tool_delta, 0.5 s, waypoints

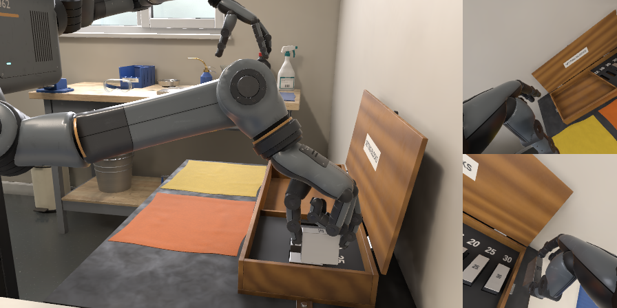R 126 254 487, 1 100 0, 94 -1 -34, 27, tips 15 15 124, 26 74 125, 6 44 65, -13 42 57. L 29 30 1049, 0 100 0, -99 0 11, 96, tips 17 13 122, 29 -106 123, 6 -107 125, -18 -107 121. Base. Camera 368, 0 27 96, 100 -1 0

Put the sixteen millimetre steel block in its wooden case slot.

R617468497501500500485t505528494i498473492m500501498r500500500 L499499501 B500500500
